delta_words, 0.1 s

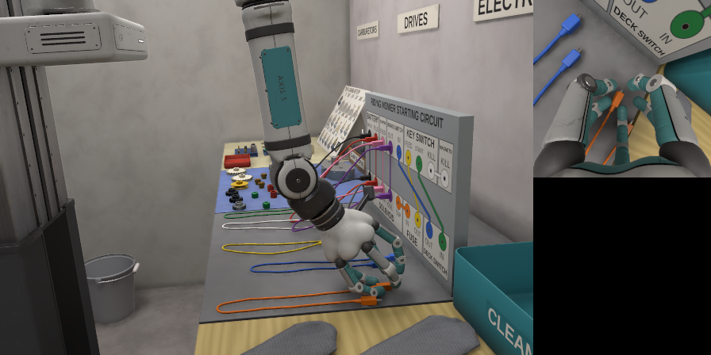R 187 390 750, 62 79 4, -17 19 -97, 36, tips 0 -26 147, 25 -8 147, 16 22 146, -15 21 146, -24 -8 146. Base. Camera 416, -2 25 97, 100 6 0

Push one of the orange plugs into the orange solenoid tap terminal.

R right 1 down 3 away 1 tipaway 0 close 16t500507500i492503500m494492500r505492500l509503500 B500500500
